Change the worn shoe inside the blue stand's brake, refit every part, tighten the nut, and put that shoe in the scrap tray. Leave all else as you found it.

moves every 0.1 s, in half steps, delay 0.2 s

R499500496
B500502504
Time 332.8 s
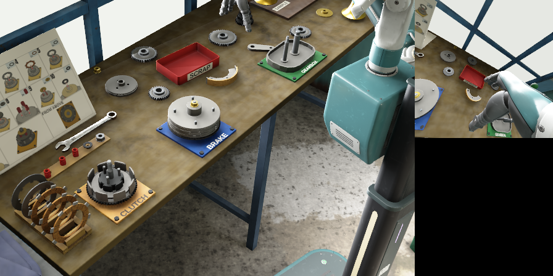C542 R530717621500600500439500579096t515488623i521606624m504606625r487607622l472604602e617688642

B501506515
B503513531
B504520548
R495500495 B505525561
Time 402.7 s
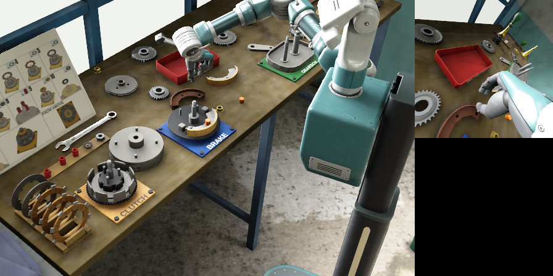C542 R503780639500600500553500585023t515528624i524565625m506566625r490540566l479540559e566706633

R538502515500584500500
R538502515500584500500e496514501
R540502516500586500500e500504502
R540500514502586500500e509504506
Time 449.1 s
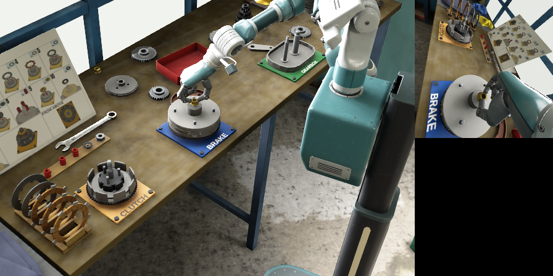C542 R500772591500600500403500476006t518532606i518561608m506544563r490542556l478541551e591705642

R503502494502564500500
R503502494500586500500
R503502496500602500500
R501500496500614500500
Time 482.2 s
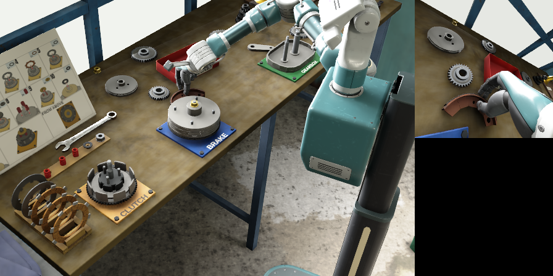C542 R492791634500600499461500592010t515533624i524558626m506558625r490540566l478540559e574710637

Rt500505500i500499500m500500499
Rt500505500m500501499
Rt501511496i498492497m499493497
Rt504530485i495481492m498483492r500500497l501500498
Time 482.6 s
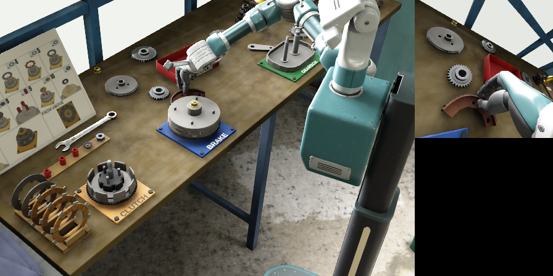C542 R491791634500600500461500592004t515537625i524555626m506556626r490540566l478540559e574710637

R502500498t507544471i493472486m498474485
Rt509548465i494471483m496474483r500500497l501500497
Rt509549465i496471484r500500497
Ri494472484r500500497l500500498
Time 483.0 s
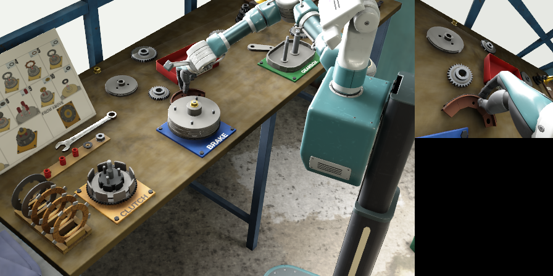C542 R492791634500600500461500592000t515539624i521553626m508553625r490540564l479540558e574710637

Rr500500497l500500498
hold
Rt507548465r500501497l500501498
R500488498
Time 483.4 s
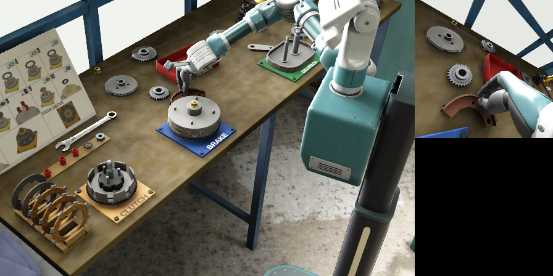C542 R492791634500600500461500592000t516539624i524553626m507553625r490540560l479540555e574710637

R500468498r500501497l500501498
R500436498
R501404496
R501390515m497475483r499501499l500501498
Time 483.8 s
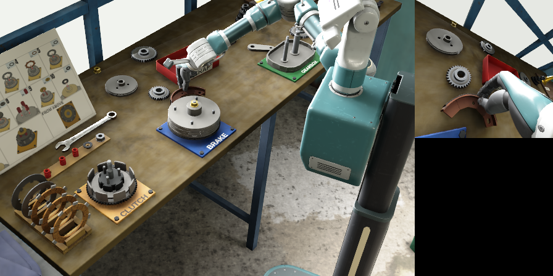C542 R492786634500600500461500592000t516539624i524553626m507553625r490541557l478541552e575707638

R503394547
R505420589500498500500
R508454618r500502499e539498512
R511484633500496500500e531506510
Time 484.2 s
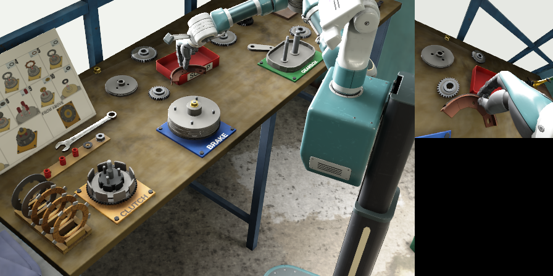C542 R492766643500600500460500592000t515539624i524553626m506553625r490542556l478542551e583701639

R510500638
R510514628
R507534613502498500500
R505548580
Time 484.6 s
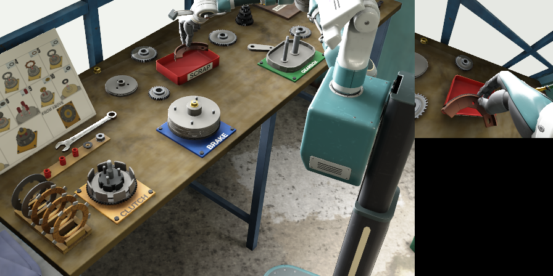C542 R493765671500600499459501591000t515539624i524553626m506553625r490543556l478542550e587703640

R504552542502498500500
R502540509
R501520496
hold
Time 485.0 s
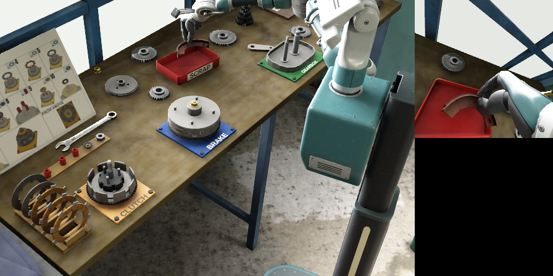C542 R494775682500600500457500590000t515539624i524553626m506553625r490543556l478542550e585709641

hold
hold
R504518491
R507536487
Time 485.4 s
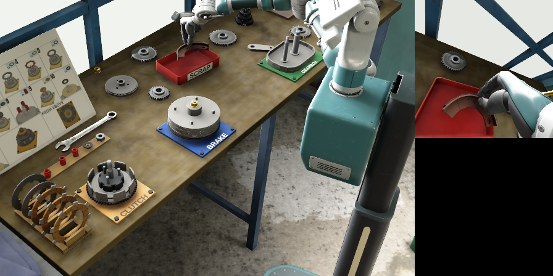C542 R494776682500600500457500590000t515539624i524553626m506553625r490543556l478542550e585709641

R508552489
R503550494
R503540496t507548466
R501526496
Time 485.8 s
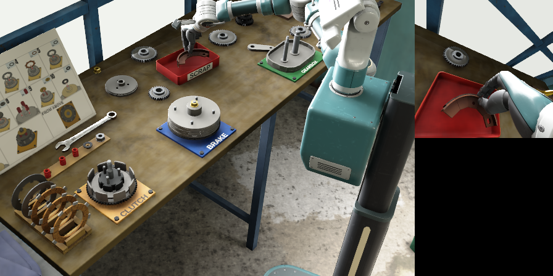C542 R495785681500600500457500590000t515539624i524553626m506553625r490543556l478542550e585712641

R503520496
R501518496
R501510496
hold
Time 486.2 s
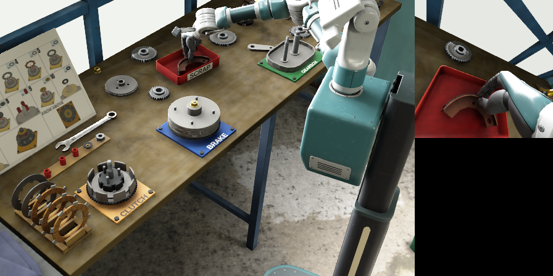C542 R495790681500600500457500590000t515539624i524553626m506553625r490543556l478542550e584715641

R503502496
R502502498
hold
Rt502528487i497485494m499487493
R502500498t500501500i500499500m500499500
Rt500499500i499501500m499501500
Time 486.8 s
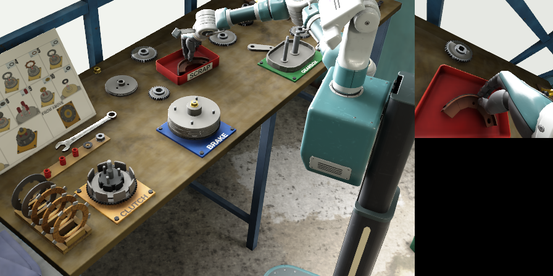C542 R495790681500600500457500590000t515539624i525553626m507553625r490543556l478542550e583715641

Rt500499500i498503500m499501500
R503500496t501500499i499503499m499502499
Rt501499500i499503500m500502500
Rt501493500i500509500m500508500r500498504l500499503
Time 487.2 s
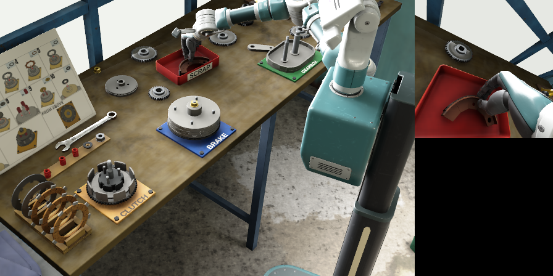C542 R495790681500600500457500590004t515536624i524554626m507556625r490543556l478542550e583715641

Rt500492500i500507500m500507500
Rt500492500m500505500r500498507l501498506
R500496498t500494500r500500504l501499503
R500482498r500500504l501498503
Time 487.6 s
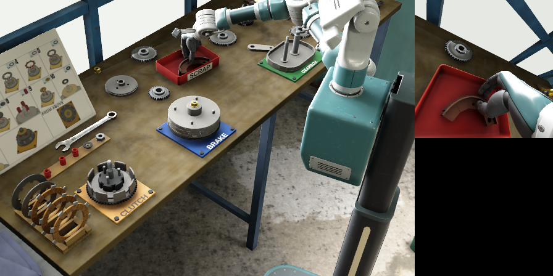C542 R495790681500600500457500591017t515530624i524562625m507563625r490541560l478540554e583715641

R500464498t500499501r500500502l501499503
R501438496t500503500r500500502e508474500
R503418493t500504500r500500502e510466500
R514402482l500500501e528462501
